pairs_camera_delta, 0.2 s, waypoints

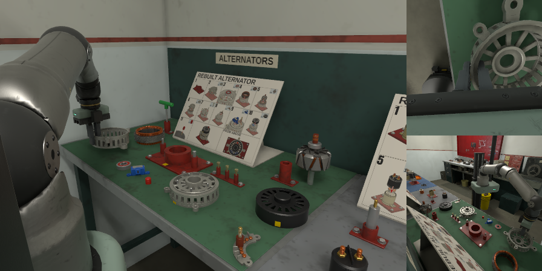R -384 18 1020, 0 95 32, 67 -24 71, 11. Base. Camera 404, -1 -95 -32

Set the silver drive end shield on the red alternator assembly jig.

position x=+40 y=-15 z=-21 rotation rx=+0.8 ry=+1.2 rz=-0.5 grip=-11 | base forward=+0 left=+0 turn_left=+0.0
